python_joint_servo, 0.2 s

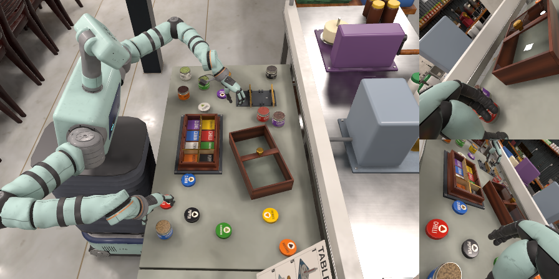R joints 99 140 -86 128 152 -65 -27, 350 -400 953, 0 0 -100, 70 71 0, 81, tips 13 -10 103, 20 89 104, 6 90 105. L joints 86 70 -64 112 80 -64 61, 592 143 891, 11 -7 -99, -88 46 -13, 26, tips 13 -20 104, 20 -59 106, 5 -59 105. Torso joints 137. Base. Camera 574 -879 1873, -6 64 -77, 100 4 -5
right.servo_j([1.727, 2.435, -1.493, 2.238, 2.644, -1.141, -0.473])
right.gripper.move(0.081)
right.move_thumb(0.013, -0.010, 0.103)
right.move_index(0.020, 0.089, 0.104)
right.move_middle(0.006, 0.090, 0.105)
left.servo_j([1.500, 1.215, -1.110, 1.952, 1.397, -1.108, 1.059])
left.gripper.move(0.026)
left.move_thumb(0.013, -0.020, 0.104)
left.move_index(0.020, -0.059, 0.106)
left.move_middle(0.005, -0.059, 0.105)
torso.move(0.137)
base.move(0.000, 0.000, 0.000)

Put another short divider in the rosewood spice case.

right.move_index(0.019, 0.089, 0.104)
left.servo_j([1.498, 1.214, -1.125, 1.850, 1.328, -1.191, 1.238])
